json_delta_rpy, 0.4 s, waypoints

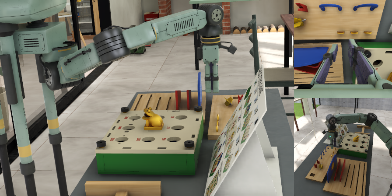R 767 -1 143, 0 0 -100, 1 -100 0, 27. Base. Camera 876 -1640 611, -20 94 -29, 98 18 -7

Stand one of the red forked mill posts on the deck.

{"arm": {"position": {"x": 89.0, "y": 124.1, "z": -43.4}, "rotation": {"roll": 0.5, "pitch": 0.0, "yaw": 0.5}}, "base": {"forward": 0.1, "left": 0.0, "turn_left": 0.0}}
